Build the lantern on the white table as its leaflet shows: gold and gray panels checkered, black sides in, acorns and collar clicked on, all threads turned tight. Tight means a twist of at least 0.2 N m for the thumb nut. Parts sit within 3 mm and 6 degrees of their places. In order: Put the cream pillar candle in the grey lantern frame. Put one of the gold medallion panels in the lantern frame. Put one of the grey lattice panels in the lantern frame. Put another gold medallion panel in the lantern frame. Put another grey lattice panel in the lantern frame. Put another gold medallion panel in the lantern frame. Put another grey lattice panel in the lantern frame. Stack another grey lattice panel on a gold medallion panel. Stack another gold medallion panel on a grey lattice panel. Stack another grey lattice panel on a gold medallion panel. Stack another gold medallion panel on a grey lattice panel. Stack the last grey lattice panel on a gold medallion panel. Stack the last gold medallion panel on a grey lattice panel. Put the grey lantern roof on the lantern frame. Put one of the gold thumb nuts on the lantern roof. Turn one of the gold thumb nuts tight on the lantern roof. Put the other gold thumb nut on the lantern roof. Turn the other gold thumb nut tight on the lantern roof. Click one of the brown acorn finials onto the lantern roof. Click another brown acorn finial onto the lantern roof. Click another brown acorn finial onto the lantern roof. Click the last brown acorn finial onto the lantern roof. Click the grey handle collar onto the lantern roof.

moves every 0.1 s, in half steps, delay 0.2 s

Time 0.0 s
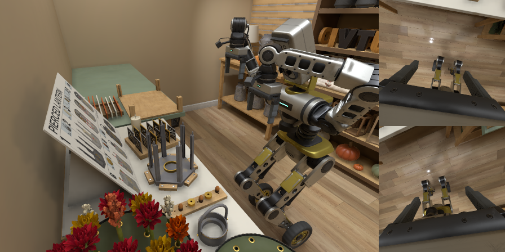C529 R553567499500600500463500593110e570536565 L565584424500600500463500593110e626543389

hold
E500510
E501533
E503557
E503567
E503553
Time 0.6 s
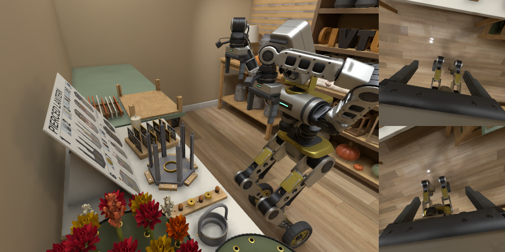C529 R553567499500600500463500593110e570536565 L565584424500600500463500593110e626543389

hold
hold
hold
hold
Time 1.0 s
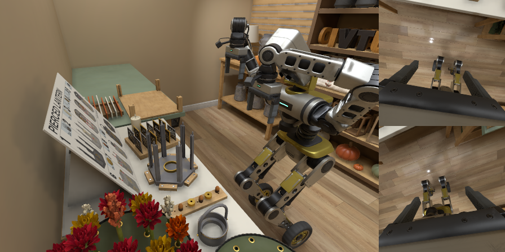C529 R553567499500600500463500593110e570536565 L565584424500600500463500593110e626543389

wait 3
R500496500 L500496500
R500488500e500488500 L500488500e500488500
R500476500e500474500 L500476500e500474500
R500466500e500462500 L500466500e500462500
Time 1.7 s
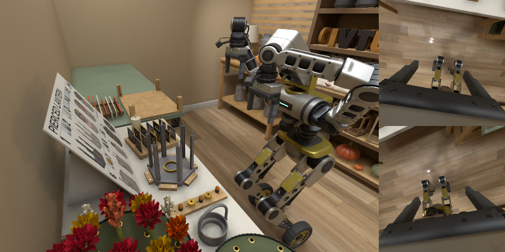C529 R553566499500600500463500593110e570535565 L564583424500600500463500593110e626542389

R500456500e500458500 L500456500e500458500
R500448500e501456498 L500448500e499456502
R500448500e501456496 L500448500e499456502
R500456500e501458498 L500454500e499458502
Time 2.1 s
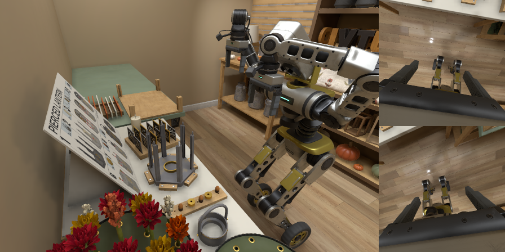C529 R553556499500600500463500593110e570526565 L564574424500600500463500593110e626533389

R500460500e500460500 L500460500e500460500
R500462500e499460502 L500462500e500460500
R500460500e500460500 L500460500e500458500
R500458500e500460500 L500458500e500460500
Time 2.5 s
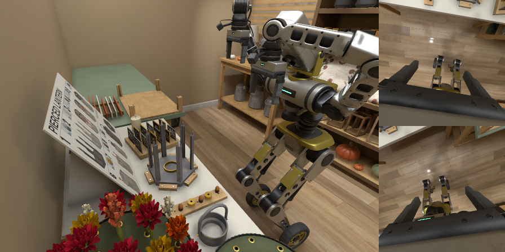C529 R553548499500600500463500593110e570519565 L564565424500600500463500593110e626527389

R500460500e500460500 L500460500e500460500
R500460500e500460500 L500460500e500460500
R500462500e500460500 L500462500e500460500
R500462500e500460500 L500462500e500460500
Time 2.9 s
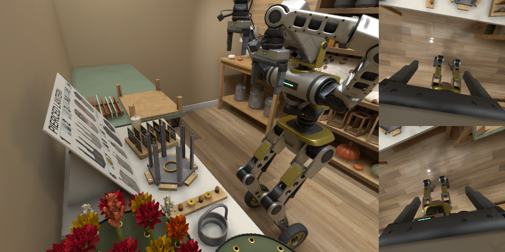C529 R553539499500600500463500593110e570511565 L564557424500600500463500593110e626518390

R500462500e500460500 L500462500e500460500
R500462500e499460502 L500462500e501460498
R500458500e500458500 L500458500e500458500
R500458500e500458500 L500458500e500458500
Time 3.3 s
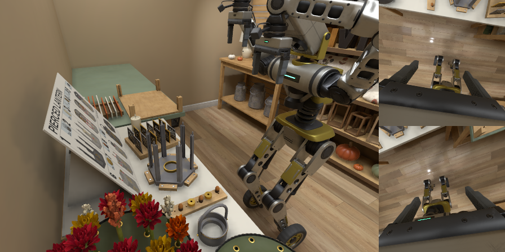C529 R553531499500600500463500593110e570502565 L564548424500600500463500593110e626509390

R500458500e500458500 L500458500e500458500
R500464500e499460502 L500464500e501460498
R500472500e499462504 L500472500e500462496
R500484500e499476504 L500484500e500476496
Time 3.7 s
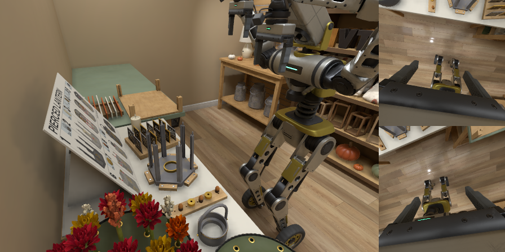C529 R553522499500600500463500593110e570493565 L564539424500600500463500593110e626500389

hold
hold
hold
hold
